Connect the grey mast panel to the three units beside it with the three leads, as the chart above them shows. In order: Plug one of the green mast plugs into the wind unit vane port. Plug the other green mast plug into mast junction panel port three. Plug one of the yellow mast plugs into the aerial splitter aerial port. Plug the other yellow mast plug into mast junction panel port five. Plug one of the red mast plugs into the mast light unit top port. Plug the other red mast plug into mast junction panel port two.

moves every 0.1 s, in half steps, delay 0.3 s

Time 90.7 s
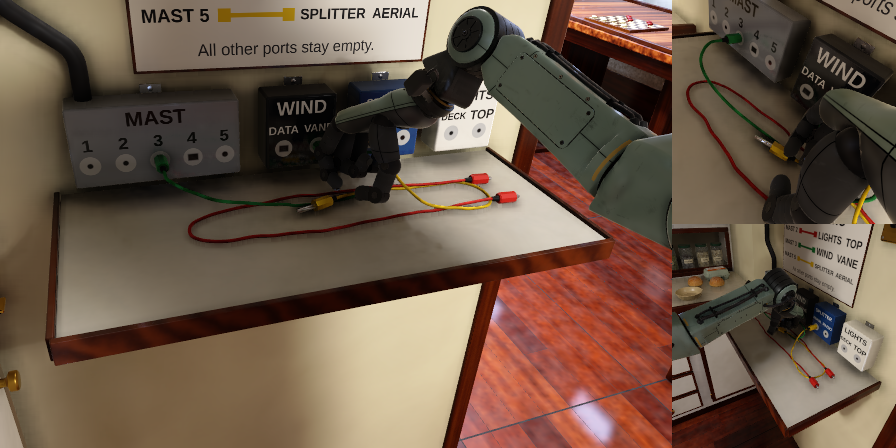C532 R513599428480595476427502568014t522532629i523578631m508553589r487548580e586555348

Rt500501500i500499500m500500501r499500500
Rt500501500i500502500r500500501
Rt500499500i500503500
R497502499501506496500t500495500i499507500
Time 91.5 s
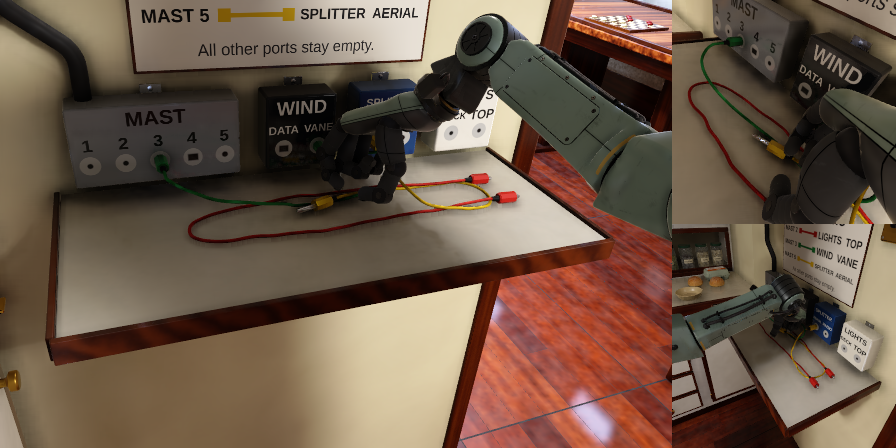C532 R513600429479595477428501569019t522529629i523583630m508552589r487548580e586555347

R482498496511526484500i500502500
R482498496510526486500i500502500
R482498498510524486500
R483498499510522486500
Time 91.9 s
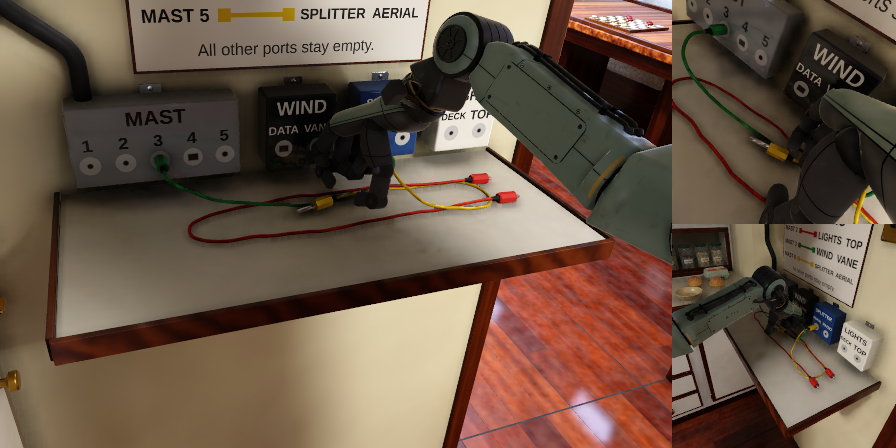C532 R511600428487598488442502582029t521523629i522589630m507552590r487548580e584557341

R483502499510520486500
R485510505508512491500m500501500
R487518513503504495500
R491522511
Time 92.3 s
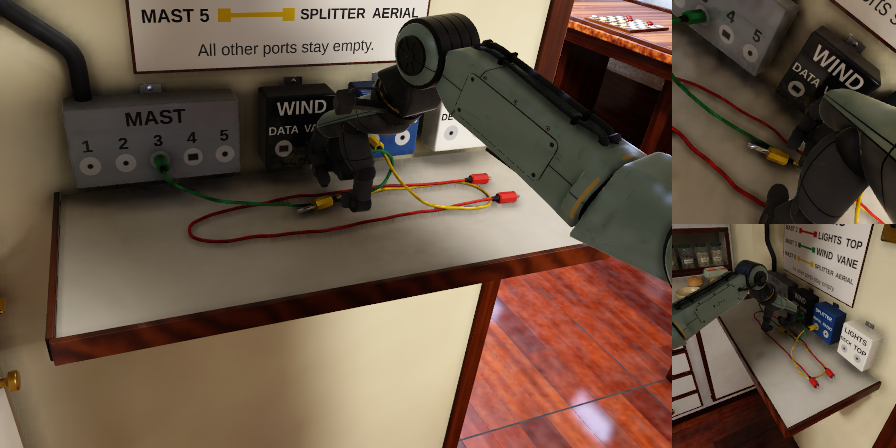C532 R508600428496600498459500591030t522523629i522590630m508552590r487548580e580558337

R495524510i499500500m500502501
R496522508m500502502
R497518505i499499500
hold
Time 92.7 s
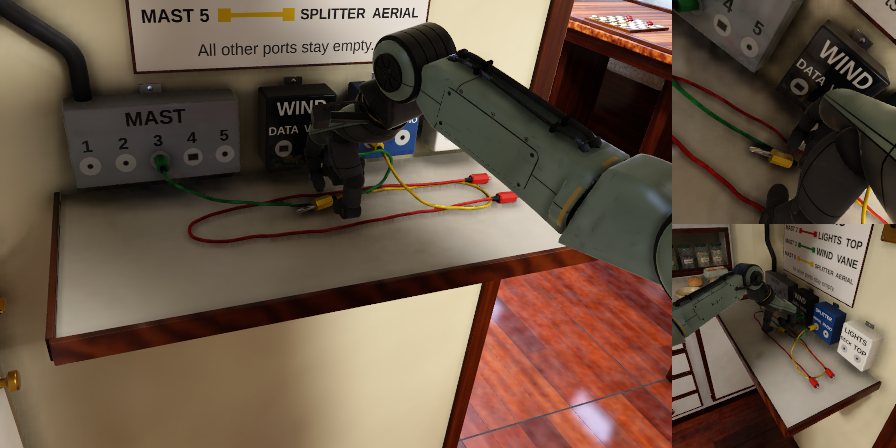C532 R507604429497600499460499592030t522523629i522590630m508552589r487548580e579557338

hold
R499510503
hold
Rt500501500i500498500m499501501
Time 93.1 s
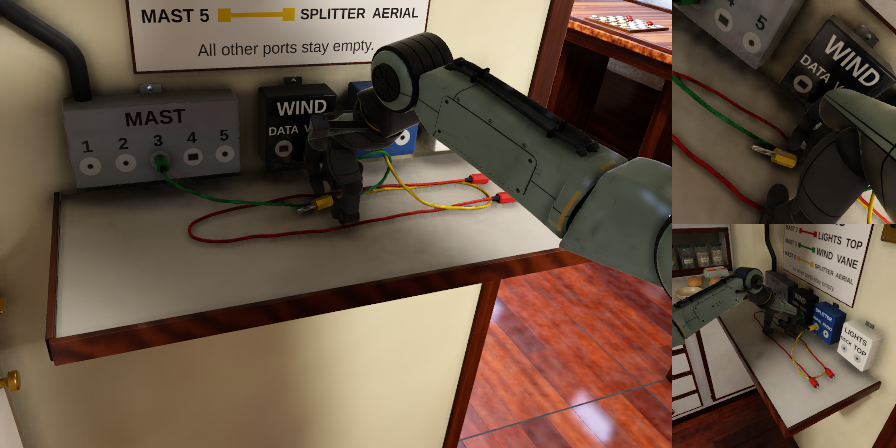C532 R506605430497600500460498591030t522523629i522590630m508553589r487548580e579557338

R501510502492494503500t501505500i501495500m500500501
R503508503491488505500t501508500i501492500
R505508503490484508500t500510500i501490500
R506510500486480509500t500508500i500495500m500501500
R506510500486478509500t500501500i500496500
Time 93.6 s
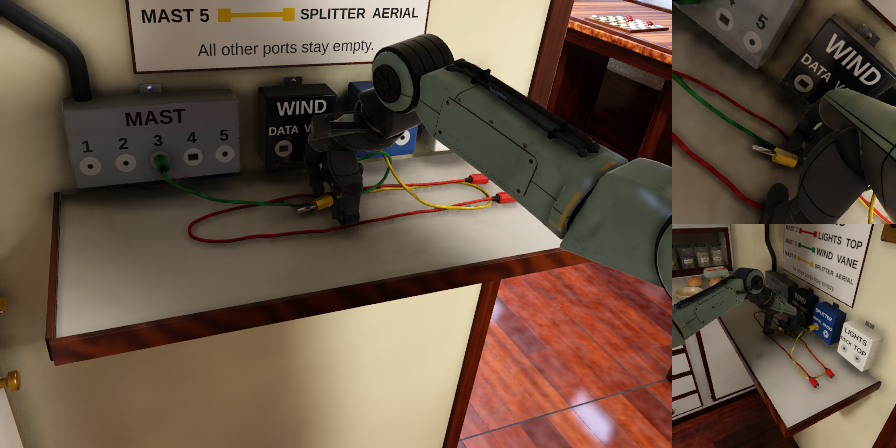C532 R507605429495600499457499590025t522525629i522587630m508552589r487548580e580557338

R507510502487478511500i500498500
R506510500487480511500t500499500
R506508500488480508500t500503500
R506508500488478508500t500503499i500496499r500500499
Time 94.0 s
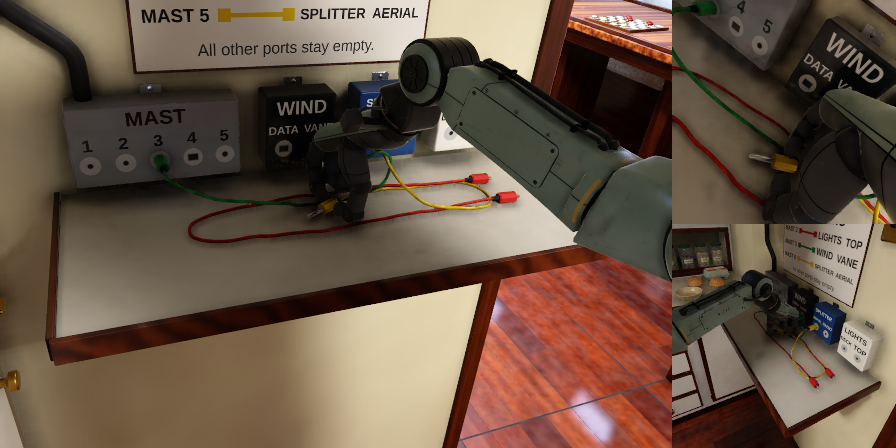C532 R508606429487599491443500582014t522532629i523579631m508552589r487548580e583557340

R506508500487478511500t500506497i501492497m500500497r500500496
R504508499489480510500t500501500i500501500m499500501r500500499
R504510499490484508500r500500501
R502514499
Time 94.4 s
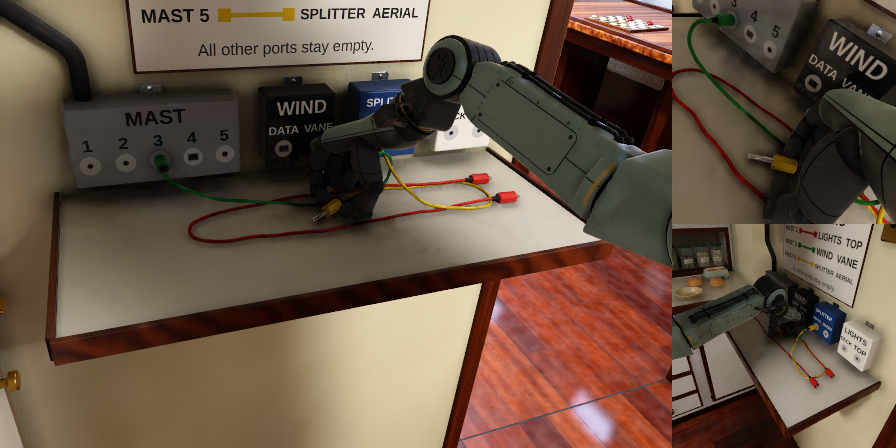C532 R509606428483597484432500574011t522535629i524576630m508552589r487548580e585556344

R500514500496496501500m500501502
Rr500500501
hold
R498508501
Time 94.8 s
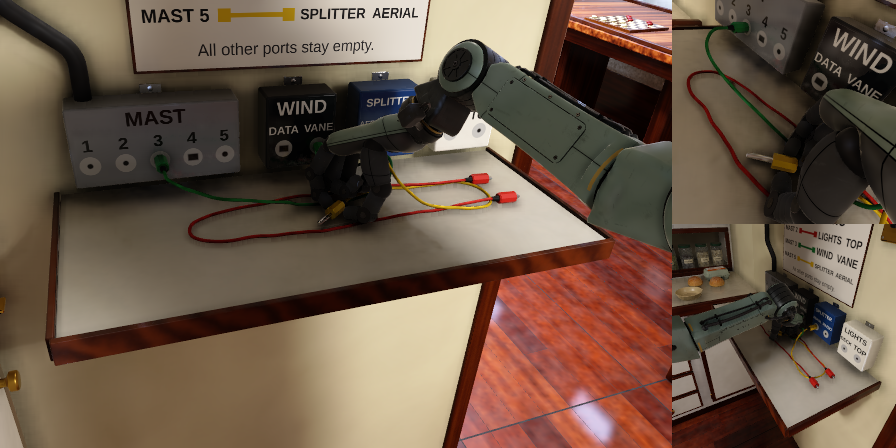C532 R510608428479595478426499567011t522536628i523578630m507552589r487548580e585555347

Rt500499500i500499500
hold
Rt499499501
Rt499499501
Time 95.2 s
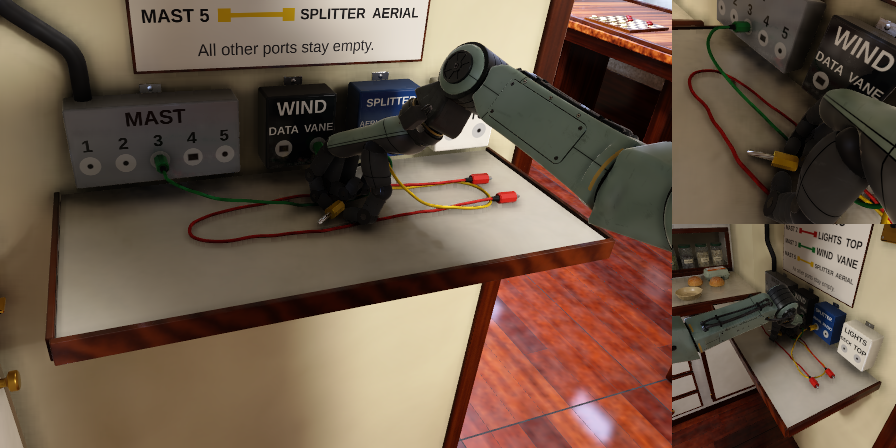C532 R510608428479595478426499567011t523536628i523578630m508552590r487548580e585555347

Rt499503501i500496500
Rt500504500i501495500m500500499
hold
Rt500503500i501495500
Ri500495500m500500501
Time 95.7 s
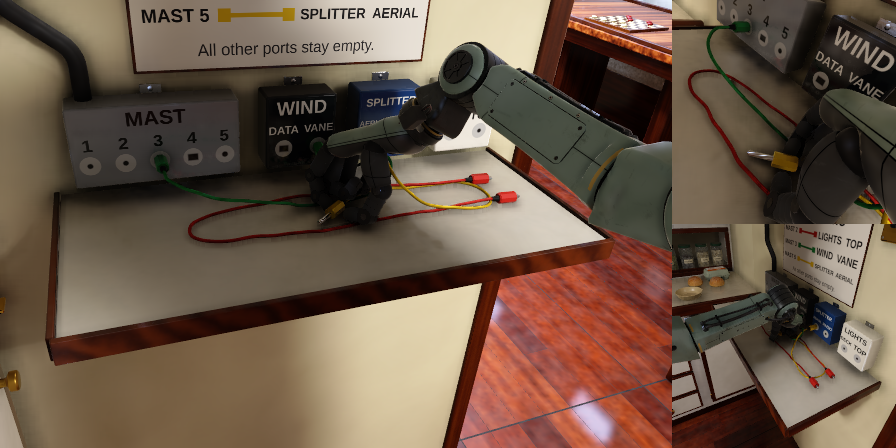C532 R510608428479595478426499567008t522537629i524575631m508552590r487548580e585555347

Ri500495500m500500501
Rt500498500i500499499r500500499
Rt500506497i501492496m500501498r500500497
Rt501513494i503486492m500500496r500500496
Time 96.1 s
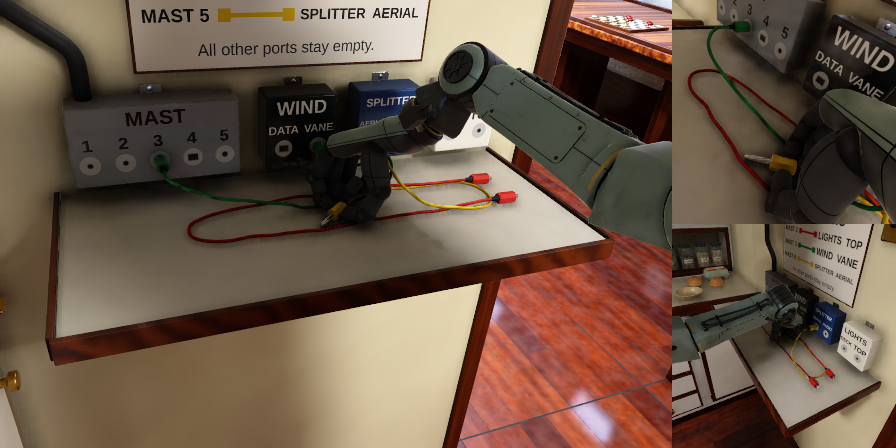C532 R510608428479595478426499567004t523539629i524571631m508552589r487548580e585555347

Rt501517492i503483491
Rt502517493m500500496r500500496
Rm501500496
Rm501500496r500500497
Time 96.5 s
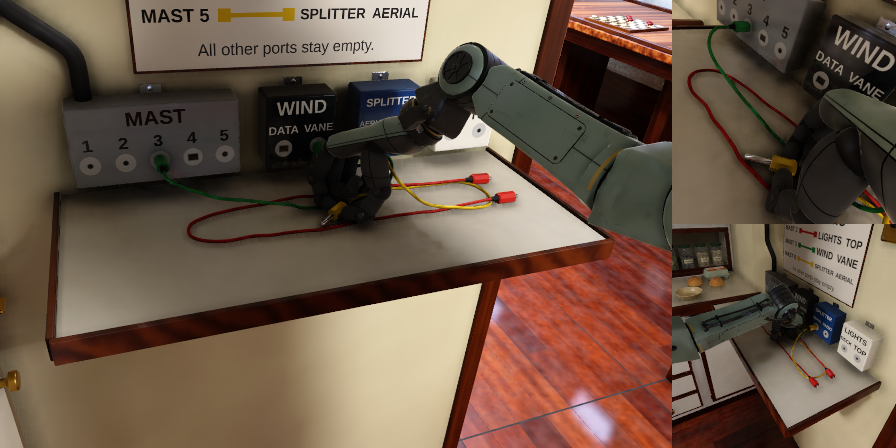C532 R510608428479595478426499567002t523540627i527568630m508552586r487548576e585555347

R499502498i495486492m500500496r500501497
R500498494t503517492m500500496r500501497
R498492488
R495482480497500499500i498484491m500501497r500501497
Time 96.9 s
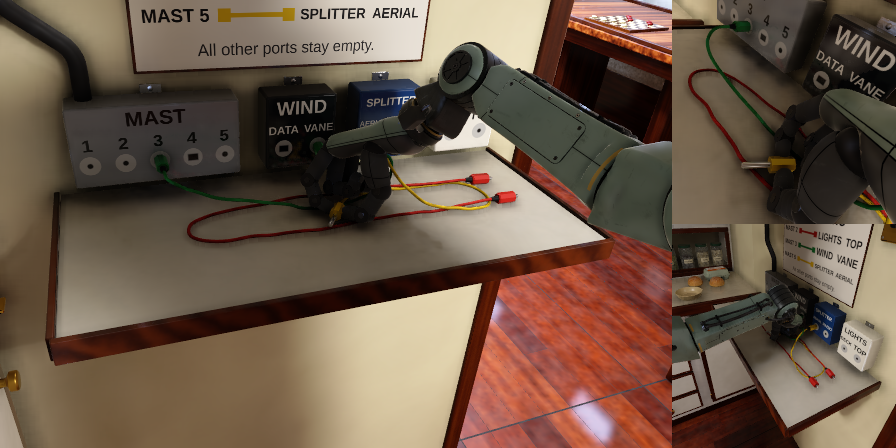C532 R510608428479595478426500567000t521541628i530568630m508552580r487549572e585555347

R492474475498504501500
R487468473498512501500
R483464474498518501500t503517492m500501499r500502498
R478462478498524501500
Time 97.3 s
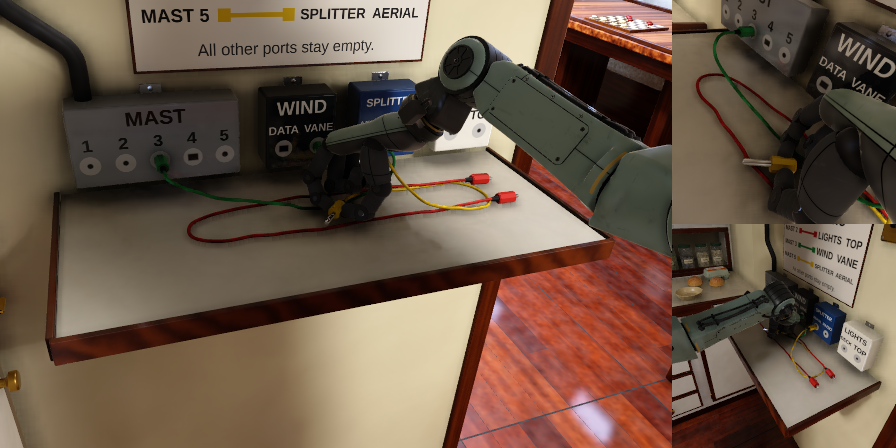C532 R509604424479595477427500568001t521541628i529568631m508553577r486550569e586557344

R475466483496532501500
R475474487494534502500
R478486491492534503500
R479494494491534503500
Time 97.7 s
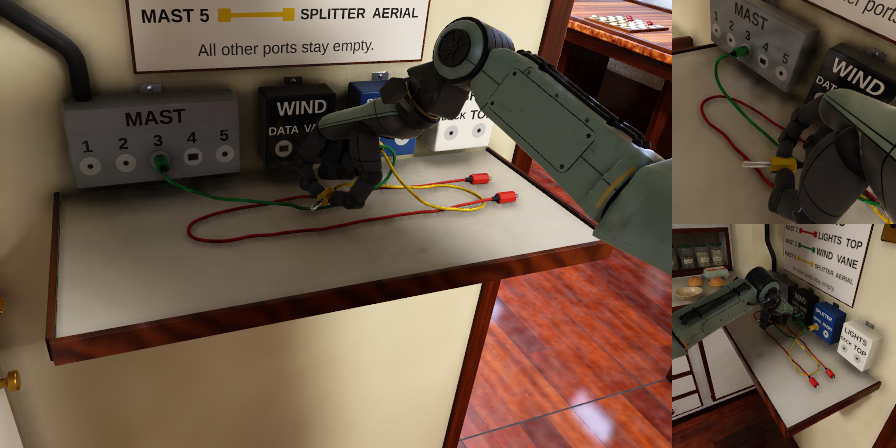C532 R504596419474594480441501581001t520541628i530568631m508554576r486552567e585559337

R480498496490534501500
R480500496490534501500
R479500494491532503500
R479500494491532503500
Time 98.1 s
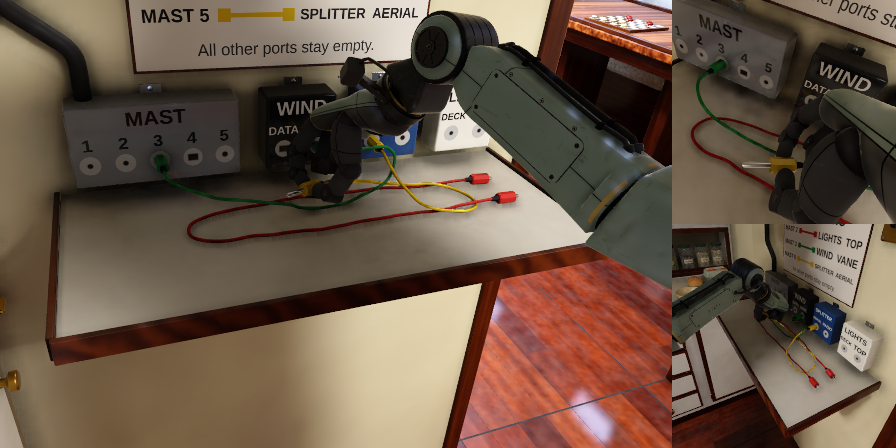C532 R499594418467592481468507594001t520541628i530568631m508554576r486552567e583559335

R479500494489534504500
R479500494488534502500
R479500494490534501500
R479500494490534501500
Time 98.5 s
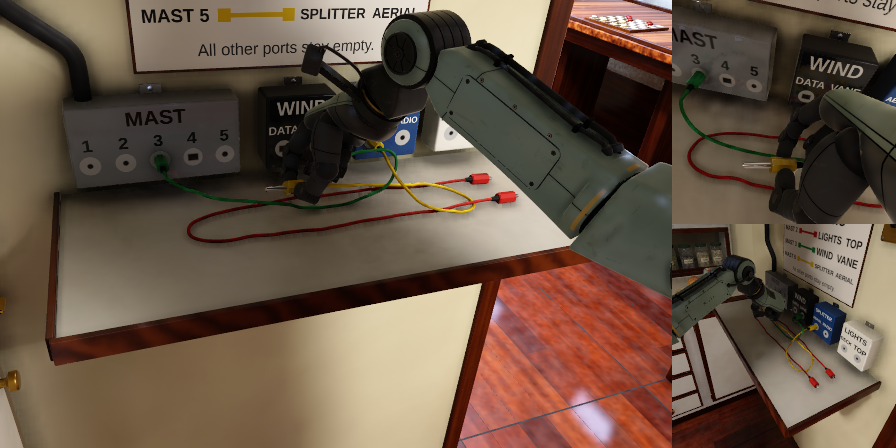C532 R494594417459590483492515599001t520541628i530568631m508554576r486552567e580559334

R479500494491534503500
R479500494489534504500
R481502494488534502500
R479500494490532501500
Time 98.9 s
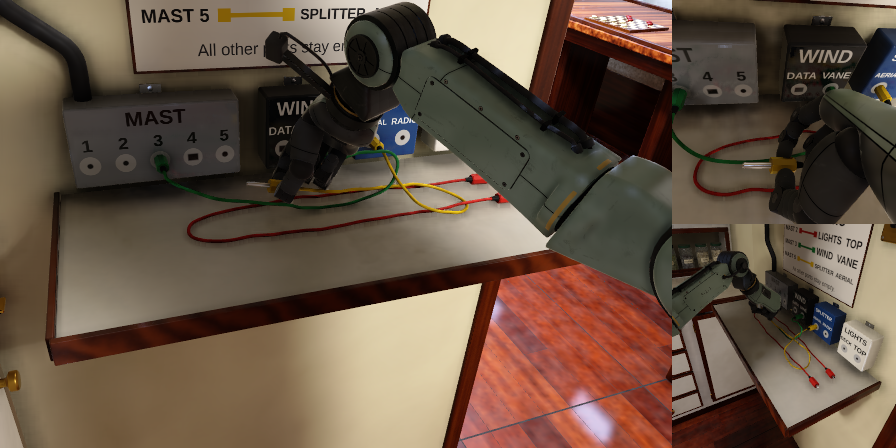C532 R489594416454588487515522596001t520541628i530568631m508554576r486552567e575557335

R479500494490532501500
R479500494488534502500
R478498493489534504500
R481500494491534503500
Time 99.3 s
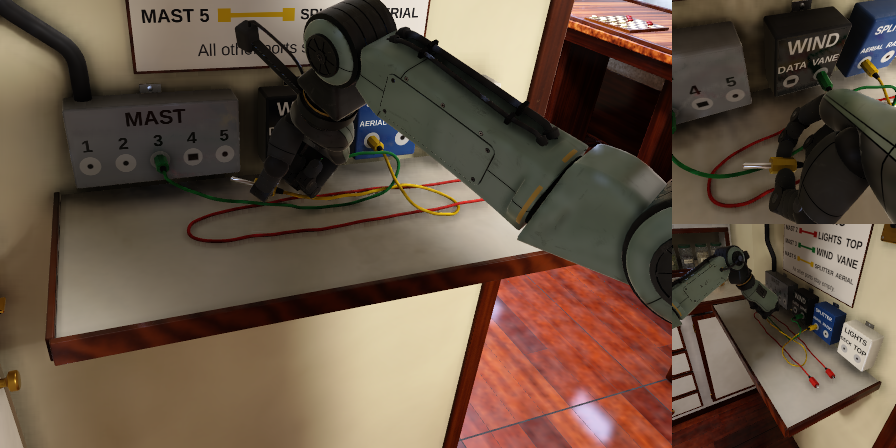C532 R485594415450586492538530587001t520541628i530568631m508554576r486552567e569554336

R484500495490532501500
R486498496488532502500
R490500497488534502500
R492500496490534501500
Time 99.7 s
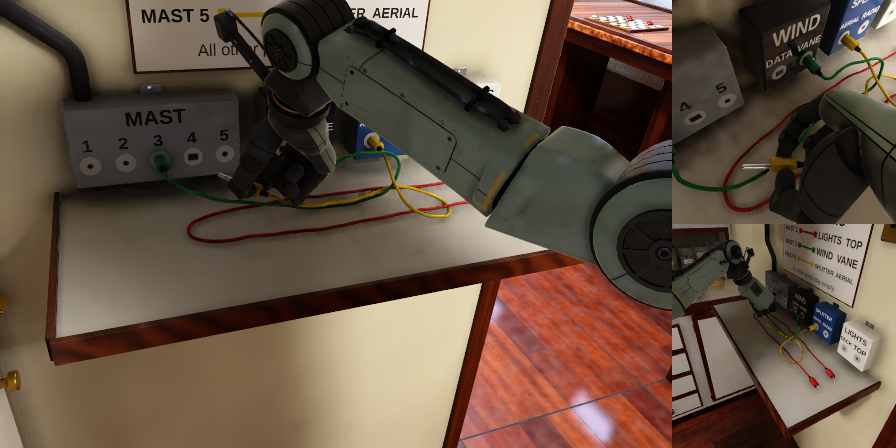C532 R480594414446584499559538572001t520541628i530568631m508554576r486552567e563551338

R493500498490534501500t505515493i498485491
R493498498488532502500t505514494i498486492
R493498498489532504500t505512495i499487493
R493500498491532503500t504514494i501486492
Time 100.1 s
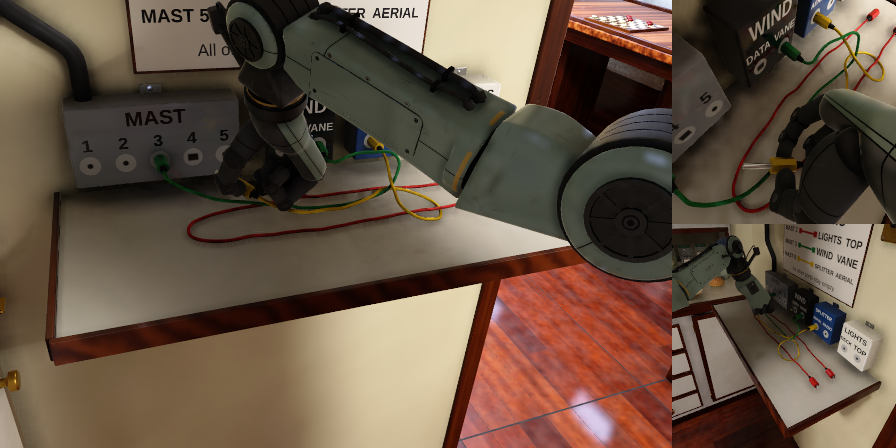C532 R478594414446584507574544550001t520541628i528568631m508554576r486552567e557547341

R495500497490528501500t503510496i495490494m500501499
R497498499492520501500t502509497i497491495
R498498501496514501500t502508497
R498500501498506501500
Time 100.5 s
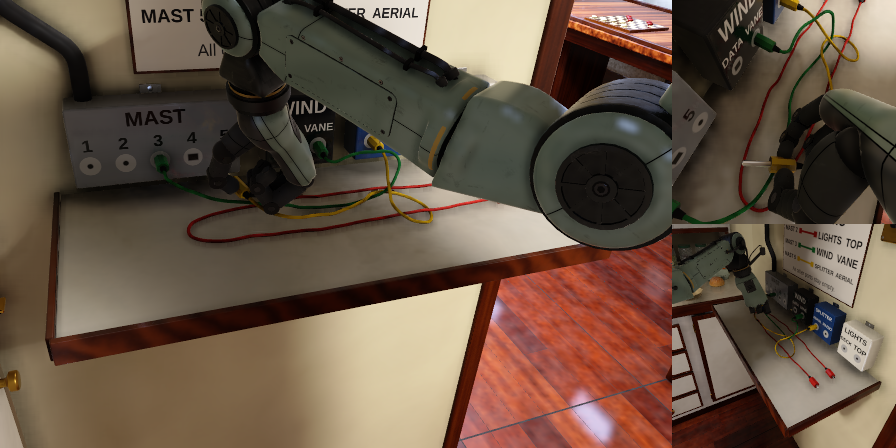C532 R477594413446583513582549528002t521541628i530568631m508554576r486552567e552543344

hold
hold
hold
hold
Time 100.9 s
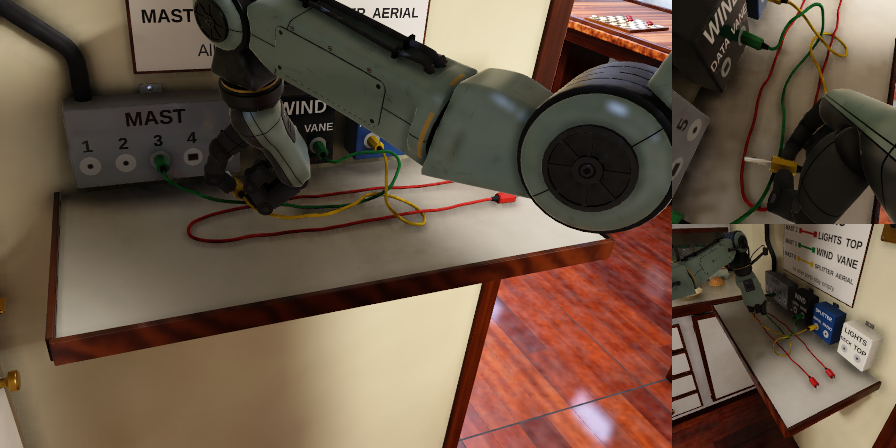C532 R476594413446583514584550522003t521540629i524569631m508555575r486552567e551541345

hold
R502500499500502500500
hold
hold
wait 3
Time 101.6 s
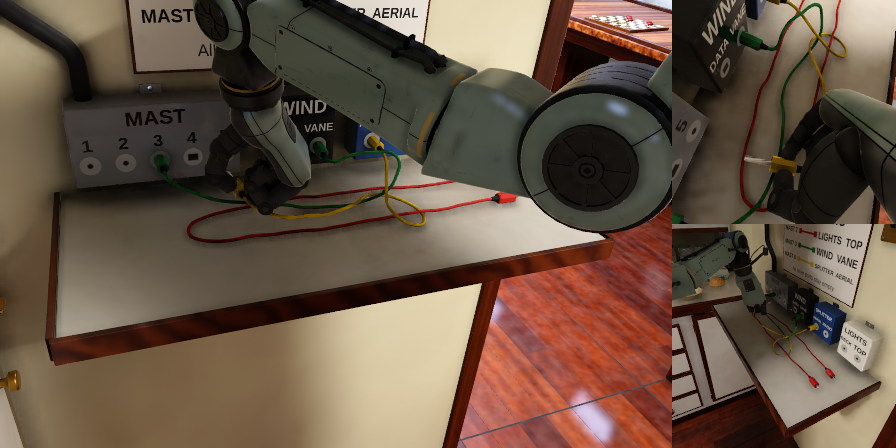C532 R477594413447583515584550521003t521540629i524569631m508555575r486552567e551541344

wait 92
R497500510497502499500
R493500522497504499500
R488500540496508499500t502510496i502490495m500499501
R486502551493510498500t502509496i502491495
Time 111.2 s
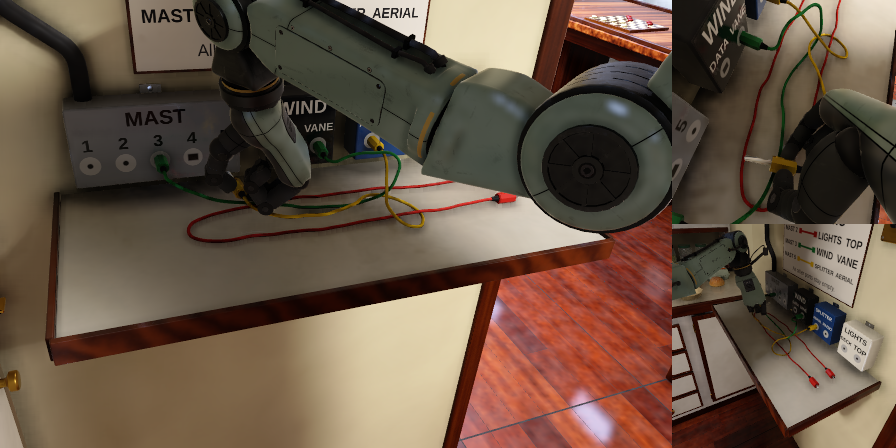C532 R477594414447583515584550521003t521540629i524569631m508555575r486552567e551541345

R486500551495510497500t502511495i502489494
R489500544497508497500t502513494i502487493
R491498530t502514493i503486492
R492496520t502516492i503484491
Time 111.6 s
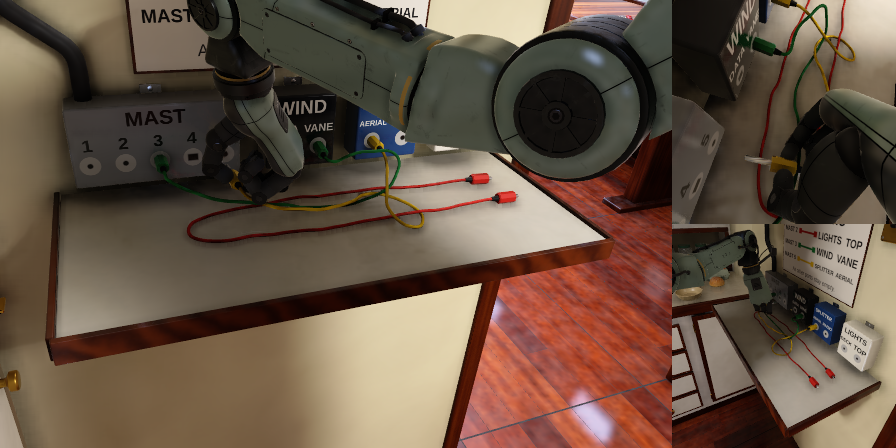C532 R474595423449585515586550513003t522540629i525569631m508554576r486552567e544530354

R494498515t503515493i503485491
R495498516t503515493
R494498515t503516493i498484490
R494498508t503517492i497483490
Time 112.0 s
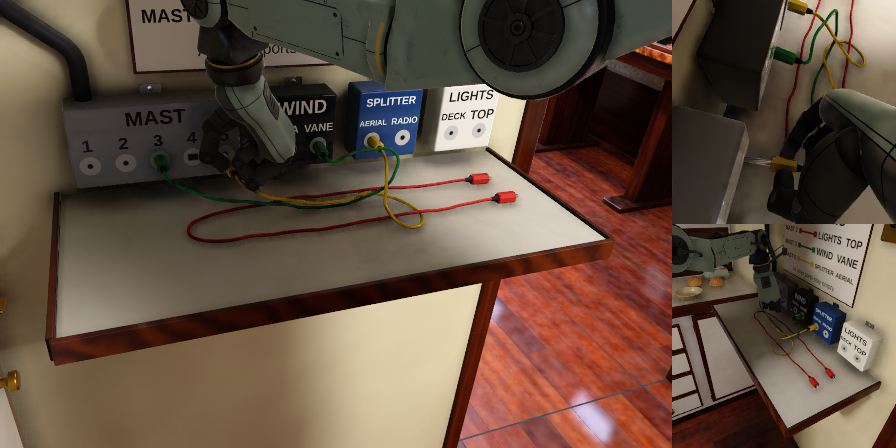C532 R472595429450585515587549511001t521541628i530568631m508554576r486552567e540522359

hold
hold
hold
R496500508
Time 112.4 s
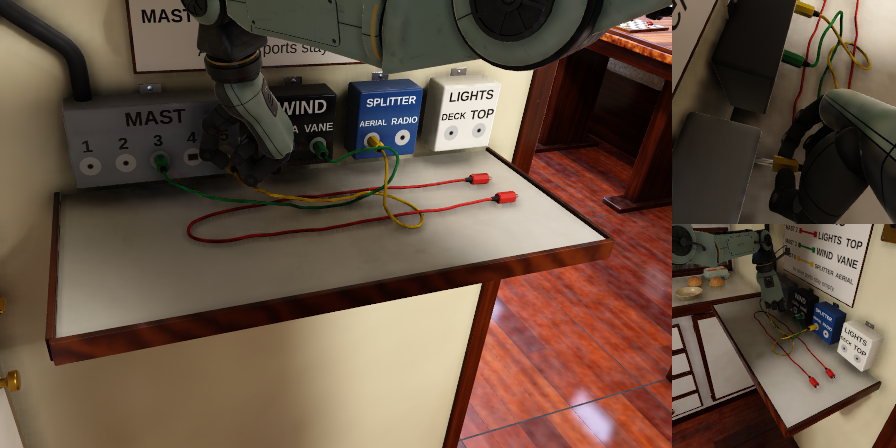C532 R471594431450585515587549511001t520541628i527569631m508554576r486552567e539519361

R494500513
R492500515
R492500515
hold
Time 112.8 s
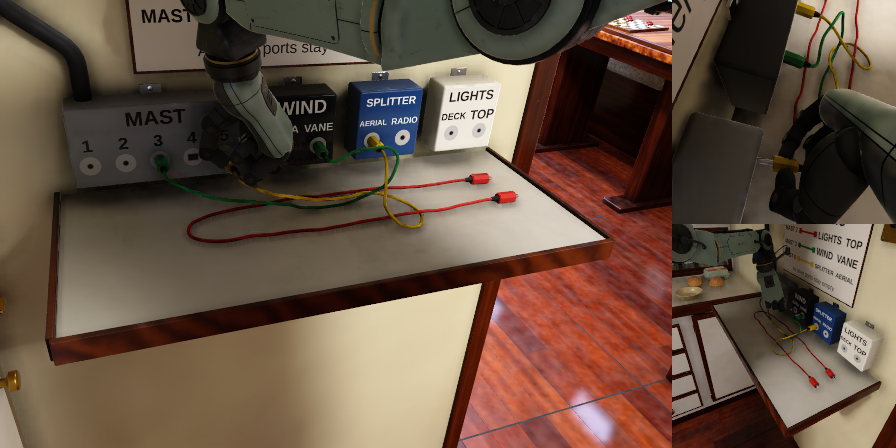C532 R471595432450585515587549511001t520541628i527569631m508554576r486552567e538516362

R497498510
hold
hold
R497500503t503509496i500490495
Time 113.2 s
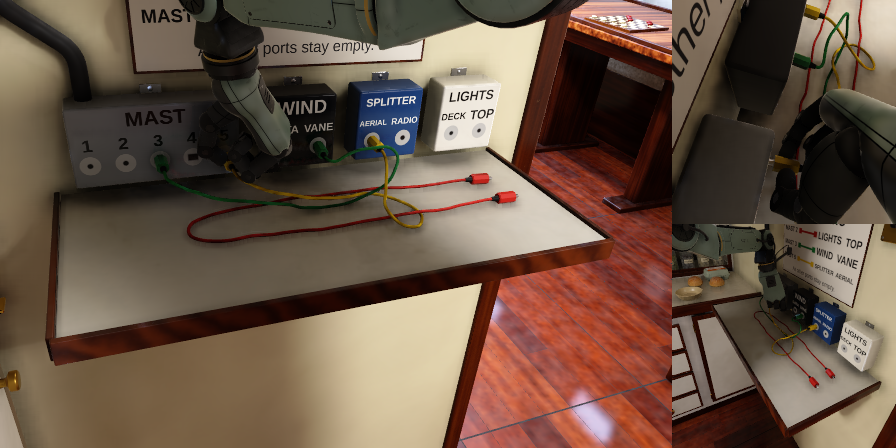C532 R471595433450585515587549510001t519542627i527569631m508554576r486552567e536513364

R500498500t501500500i500499500
R500500500t500499500i500501500
R499500498
R501500496507500502500t500500499i500500499
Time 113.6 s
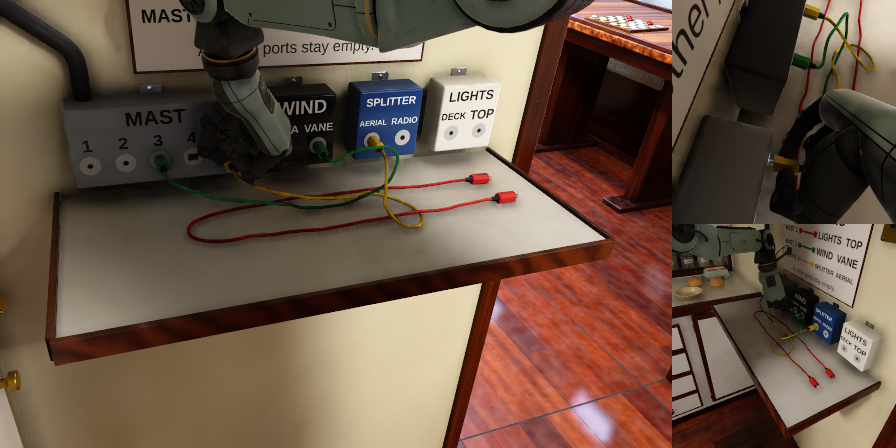C532 R471594433450585516587549511002t519541628i527569631m508554576r486552567e537515363

R502502493516502505500t500499499i500500499
R503502490523502507500t500497500i500502500
R502502489525502506500t500497500i500502500
R503502490525502506500t500498500
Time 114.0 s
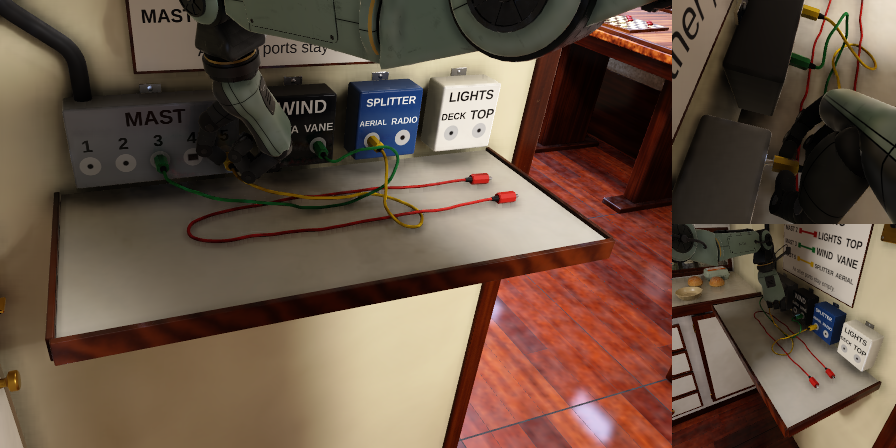C532 R471594433448582523585550514005t519539627i527571631m508554576r486552567e540522359

R502502493522502507500t501501500i500502499m500499503r500499503
R503502495512502504500t501502500
Rt502502501i499502500m500499506r500498507
Ri498501500m500500507r500497511
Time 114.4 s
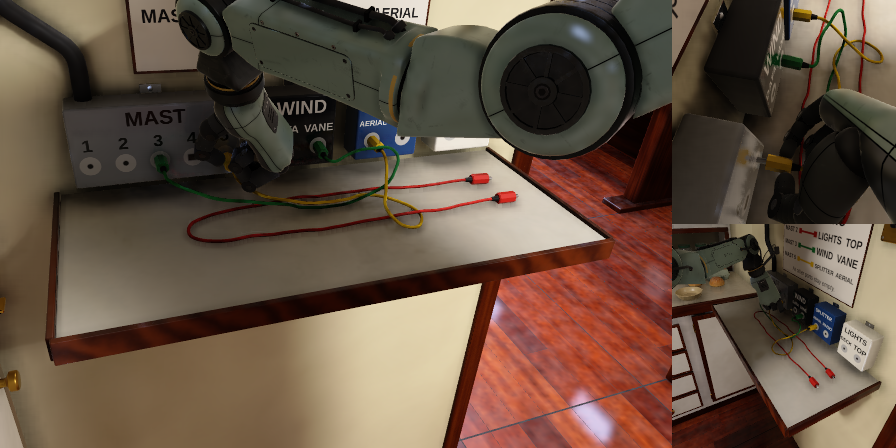C532 R471594432445576535584551521008t519536627i527573631m508553576r487552567e546534350

Rt502500501i498500500m500500507r500498512
Ri498500500m500500506r500499511
Rm500500505r500500507
Ri499499500r500500503
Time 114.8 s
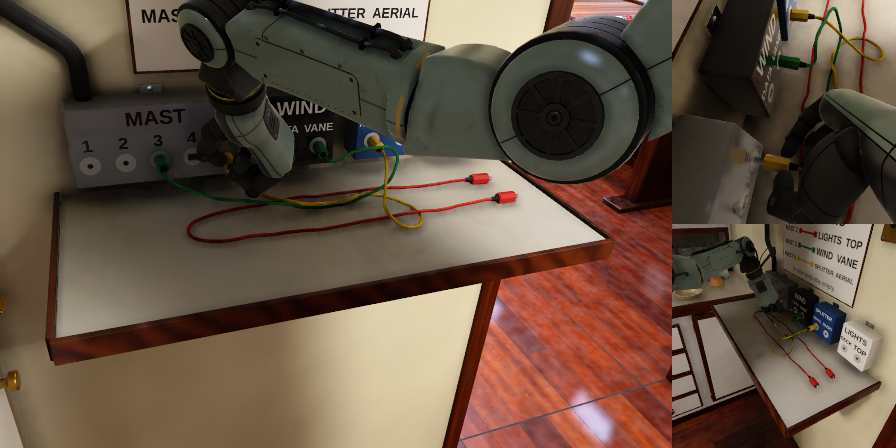C532 R471594432445575537583551521007t521538628i525575631m508553585r487548579e546535349

Rt500504500i500496500r500500497
Ri500495500r500500495
Rt500504500i501495500r500500495
Rt500500499i500498499
